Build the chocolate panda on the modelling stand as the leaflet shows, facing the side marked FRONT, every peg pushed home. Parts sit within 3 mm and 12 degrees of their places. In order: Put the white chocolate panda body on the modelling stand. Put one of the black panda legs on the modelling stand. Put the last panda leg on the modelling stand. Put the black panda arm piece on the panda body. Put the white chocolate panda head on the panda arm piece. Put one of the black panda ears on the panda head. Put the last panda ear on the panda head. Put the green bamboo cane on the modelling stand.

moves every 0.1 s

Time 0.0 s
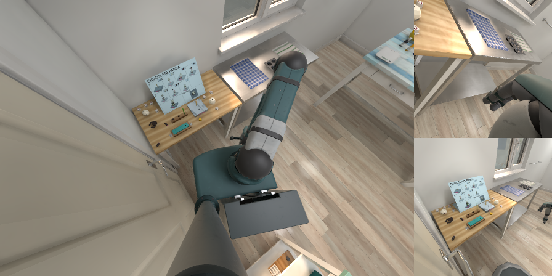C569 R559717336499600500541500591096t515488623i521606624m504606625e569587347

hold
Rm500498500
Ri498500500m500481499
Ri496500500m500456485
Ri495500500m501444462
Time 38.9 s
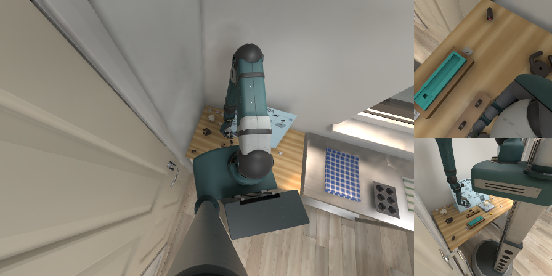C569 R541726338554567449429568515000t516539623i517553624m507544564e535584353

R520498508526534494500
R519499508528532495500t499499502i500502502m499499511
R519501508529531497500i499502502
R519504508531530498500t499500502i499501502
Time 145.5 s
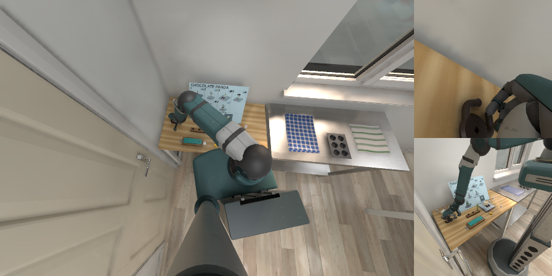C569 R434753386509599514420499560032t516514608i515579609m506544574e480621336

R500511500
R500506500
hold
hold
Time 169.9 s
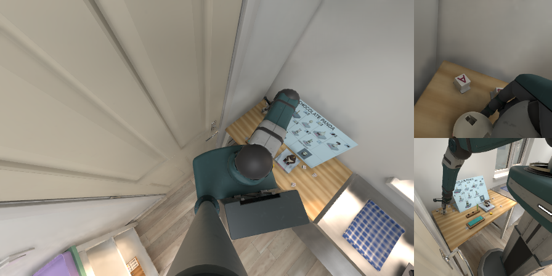C569 R622749408469593519588521542031t515513625i515576626m506544573e584624341

R499499503490480494500t500507499m500500497
R499500503490478493500i501494499m500500497
R499499502491477493500m500500497
R498499502492477493500m500500497
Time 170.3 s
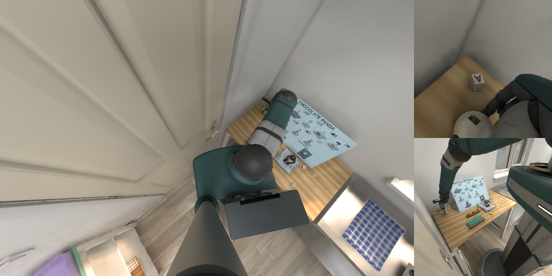C569 R622749409477597495571520567030t515514624i515575625m506544569e583626341

R498500502493477492500
R498500502494477492500
R497500502495477491500
R496500501495476491500
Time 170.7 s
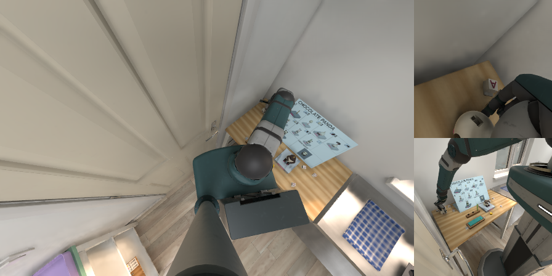C569 R622749409492598481550520584030t515514624i515575625m506544567e581628342

R497500501495477490500
R497500500496477490500
R497500500497477489500
R497500500498478488500
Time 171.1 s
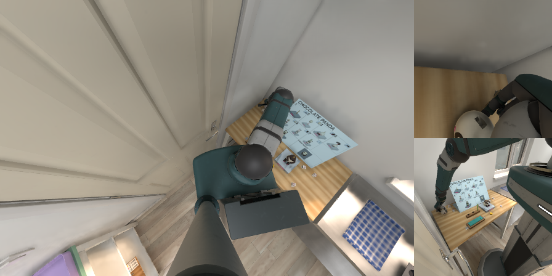C569 R621749409517596476517521596030t515514624i515575625m506544567e580626343

R496501499499478488500
R496501498500479487500
R497501498501479486500
R497501498502480484500
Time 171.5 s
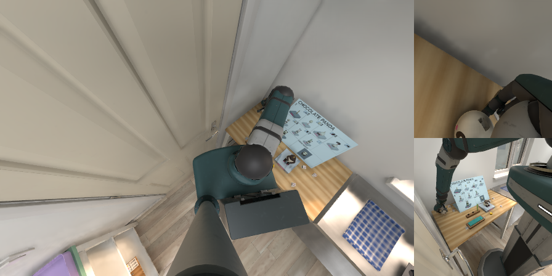C569 R621749409543589485490521597030t515514624i515575625m506544567e578623344

hold
R501500500499503502500
R502500501498508507500
R501500500499506505500
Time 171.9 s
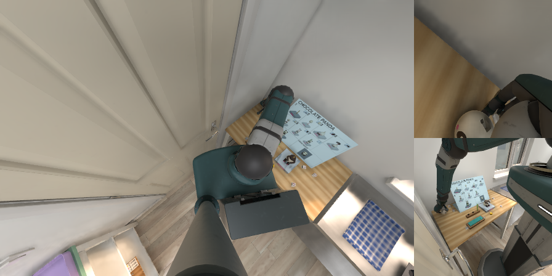C569 R621749409546588487487521597030t515514624i515575625m506544567e578623345

hold
hold
R500500500
Rt501509499i501490498m500501499
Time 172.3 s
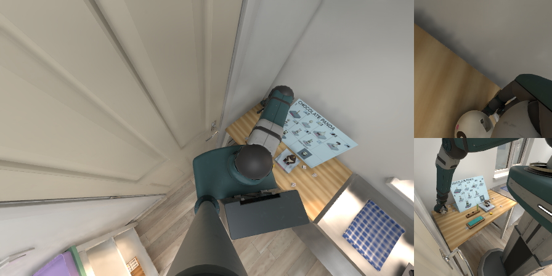C569 R621749409544589486488521597030t515514624i515575625m506544567e578623345

Rt501511499i501488498m500501498
R500498500m500500497
R500495500m500500497
R500491500
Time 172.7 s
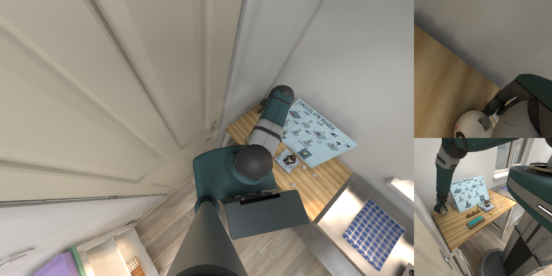C569 R621748409544589486488521597030t515515624i515575625m506544564e578622345

R500488500
R500482493
R500475481501502500500
R499472466502504500500
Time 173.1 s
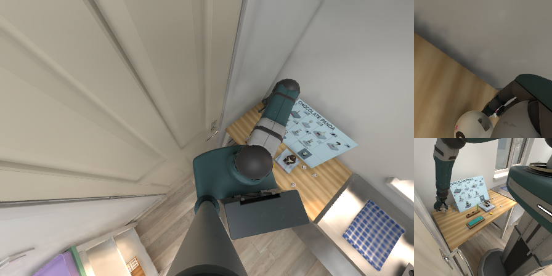C569 R621741405544589486490520597030t515515624i515575625m506545563e580612345

R499474452502506500500
R500478444502507499500
R503482442502508499500
R509486442502510500500
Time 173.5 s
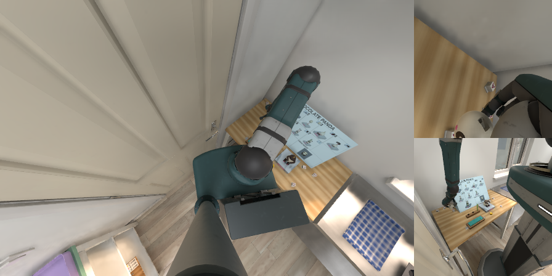C569 R620731383544589486499516599030t515515624i515575625m506545563e585594340

R517488443502512500500
R523490444501513499500
R527491445500513500500
R528491444499512500500
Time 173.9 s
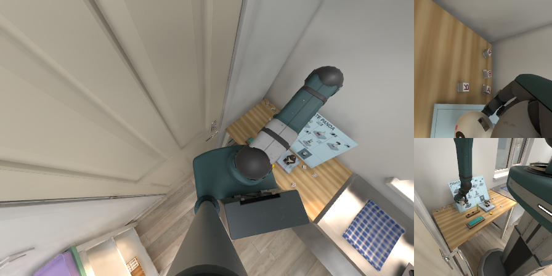C569 R628726359541589480518513598030t515514624i515575625m506545563e594587330

R527489444498512500500
R525488443497512501500
R524487443497511501500
R524488443497511501500
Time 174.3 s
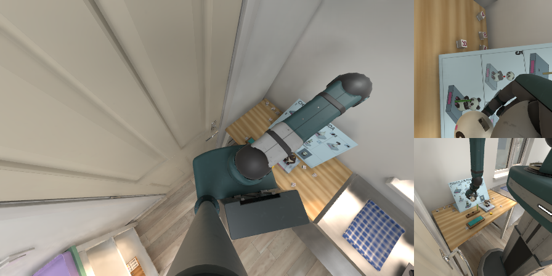C569 R638721336536589471534516593030t515514624i515575625m506545563e602581316

R523489443497512501500
R522491446497511501500
R520495450497510502500
R516501460498508501500
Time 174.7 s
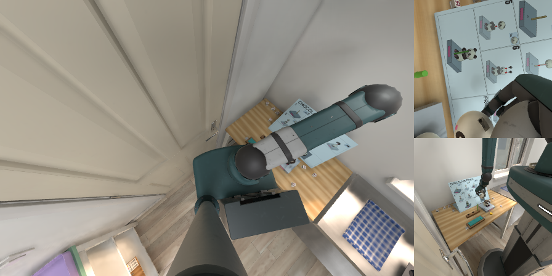C569 R646718313529588462548521585030t515514624i515575625m506545563e608576302

R511508471498506501500
R507509483
R504505492
R501501497
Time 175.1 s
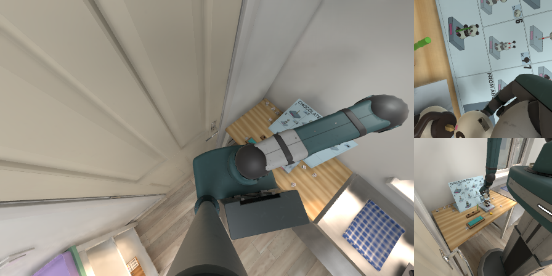C569 R649720305525588459552523582030t515514624i515575625m506545563e611579297

hold
hold
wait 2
R501500500
hold
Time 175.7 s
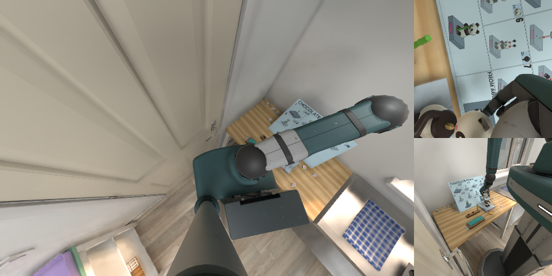C569 R649720305526588459552523582030t515514624i515575625m506545563e611579297

hold
R500499500
hold
R499500500500501500500
R498502500501502502500
R497504500501503503500
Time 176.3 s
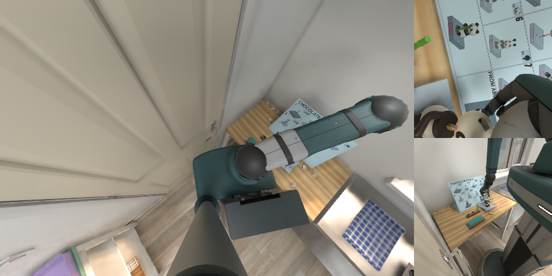C569 R649721305523588460554523581030t515514624i515575625m506545563e611579297

R497505500501503503500
R498505500501502503500
R499505500
R499506500
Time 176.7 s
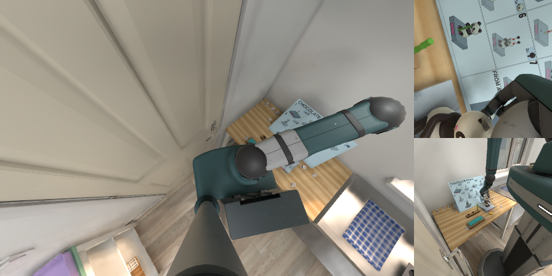C569 R648723305520589460555524580030t515514624i515575625m506545563e612581297

R500506500500500500500
R500506500
hold
hold
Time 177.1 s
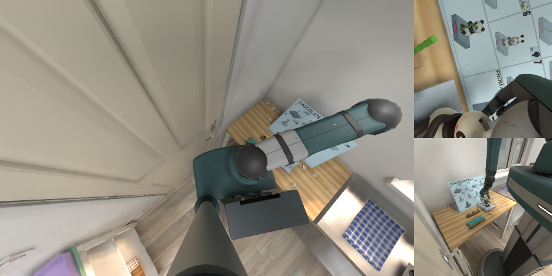C569 R648725305520589460555524580030t515515624i515575625m506545563e612583297

hold
R499504500499498499500
R499507499499497497500
R499508499499496496500
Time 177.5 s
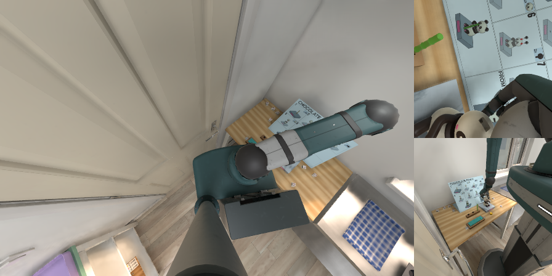C569 R648727305523588459553523581030t515515624i515575625m506545563e613585297

R499505499499496496500
R499503499
hold
hold
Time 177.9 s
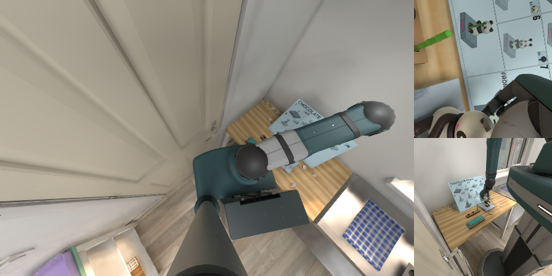C569 R648728305527587459552522583030t515515624i515575625m506545563e613587298

hold
Rt500506499i500494499
Rt500499500i500499500
Rt500498500i500502500
Rt500496500i500504500
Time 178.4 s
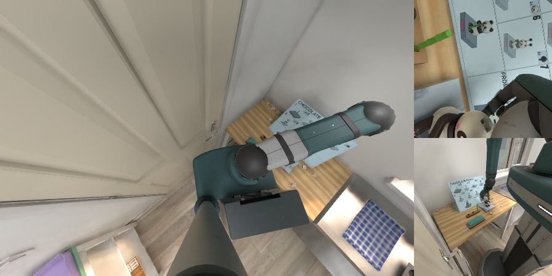C569 R648729305527587459552522583033t515513624i515577625m506545563e613587298

Rt500494500i500508500m500499503
Rt500495500i500508500m500500506
Rt500498500i500505500m500499507
Rm500500506
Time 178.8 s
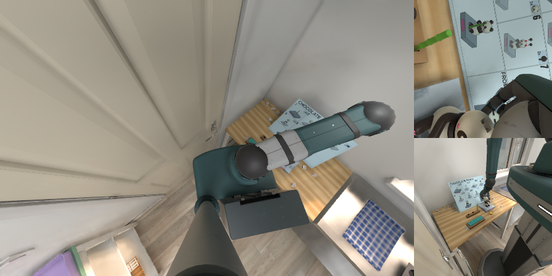C569 R648729305527587459552523583041t515508624i515584625m506544568e613587298

Rm500500505
hold
R499495502500499500500m500500502
R497486505m500500501
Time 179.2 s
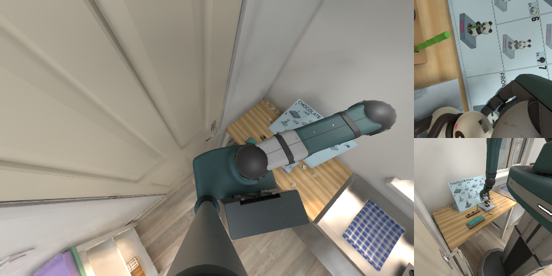C569 R647727305527587460551523583040t515509624i515585625m506544573e613586298

R495479506500498500500
R495477507500498500500m500500501
R495477506500498500500
R496477505
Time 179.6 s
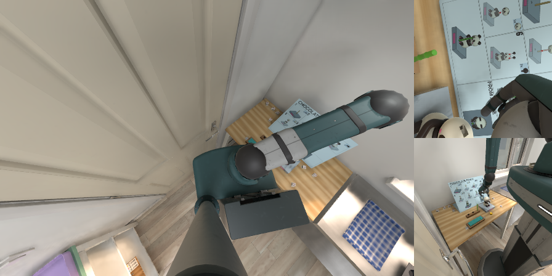C569 R645717308529587460549522584040t515509624i515585625m506544574e609577299

R497482504500499500500
hold
hold
R500500500
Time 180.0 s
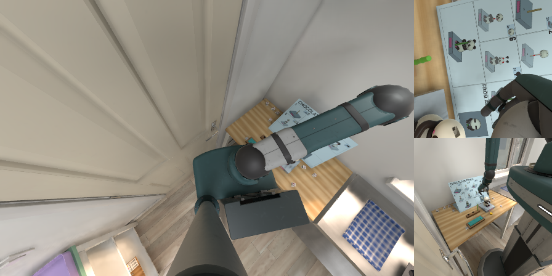C569 R645714309529587461548522585040t515509624i515585625m506544574e607572299

hold
R493503508502501501500t500512500i500488500
R482509521507504502500
R472514533511507503500t500511500i501488500
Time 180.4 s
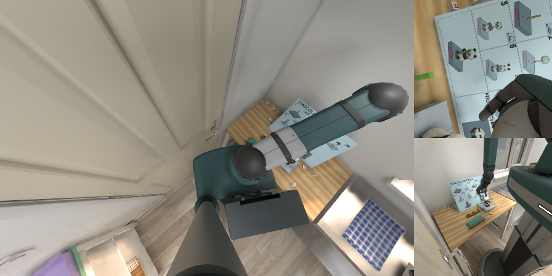C569 R640716315525590465551518584026t515518624i515575625m506544574e606574302

R466518541513508504500t500509500i501488500
R463519544514508505500t500509500i500489500
R462519544514508506500t500509500i500495500
R463520543514507506500t500503500i500496500
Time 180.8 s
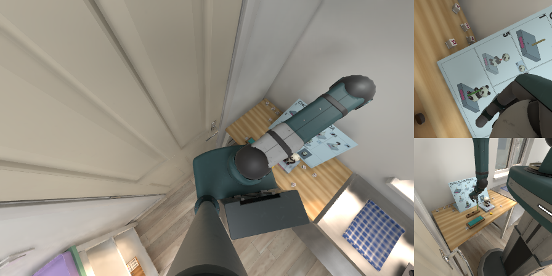C569 R626723331516597480560507580012t515527624i515564625m506544574e603581316

R464522542513507507500t500504500
R471526534510505506500t500505498i500493498m500500499
R482529521506503504500t500502500i500499500m499500500
R491524511504502502500
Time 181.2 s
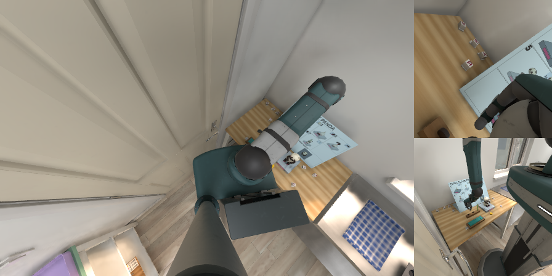C569 R614736345507600493566501575006t515531624i516561625m506544574e598593327

R496512504
hold
Rm501500500
hold
hold
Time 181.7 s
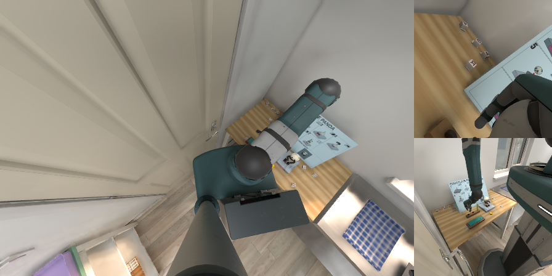C569 R613738346506600494566500575008t515530625i516562626m506544574e598597329

R496507502500499500500
R492515503500498500500
R493516503500498500500
R496513502
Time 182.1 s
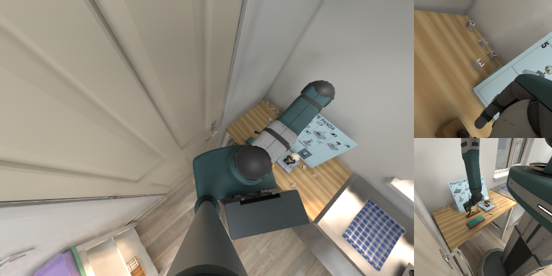C569 R611743347507600494564500576008t515530625i516562626m507544574e597602330

R497511501500499500500
R498509500
R499505500
hold
